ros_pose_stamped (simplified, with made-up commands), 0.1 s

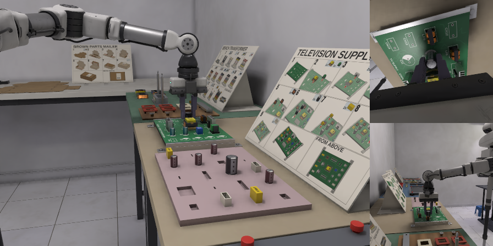R 681 358 51, 0 -1 -100, 98 21 0, 23. Base. Camera 659 -623 279, 1 97 -25, 100 -1 0
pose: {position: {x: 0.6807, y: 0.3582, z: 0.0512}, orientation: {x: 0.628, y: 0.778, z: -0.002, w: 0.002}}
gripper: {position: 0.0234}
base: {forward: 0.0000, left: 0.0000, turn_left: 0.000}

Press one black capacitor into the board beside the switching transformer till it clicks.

pose: {position: {x: 0.6807, y: 0.3583, z: 0.0512}, orientation: {x: 0.628, y: 0.778, z: -0.003, w: 0.003}}
gripper: {position: 0.0384}
base: {forward: 0.0000, left: 0.0001, turn_left: 0.000}
